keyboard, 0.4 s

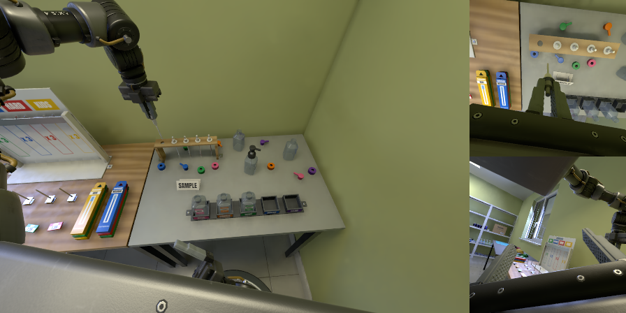R -153 456 53, -82 -50 27, 52 -47 71, 110. L -306 404 532, 0 100 1, 100 0 -5, 12. Base. Head 9 51. Camera 721, 0 77 64, 100 0 0

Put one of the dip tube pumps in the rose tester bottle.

L> d66 f14 s92 x3
